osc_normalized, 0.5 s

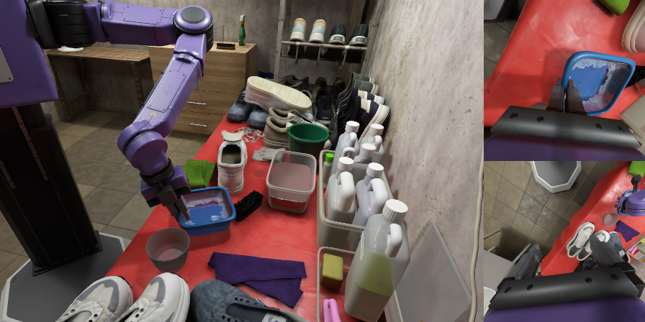R 424 10 447, 0 0 -100, 0 100 0, 94. L 423 350 42, 7 27 -96, 25 93 28, 9. Camera 908 212 510, -71 45 -54, 52 85 2

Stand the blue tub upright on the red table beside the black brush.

[0.000, 0.000, 0.000, 0.000, 0.000, 0.000, -1.00, -0.001, 0.000, -0.030, 0.000, 0.000, 0.000, 1.00]
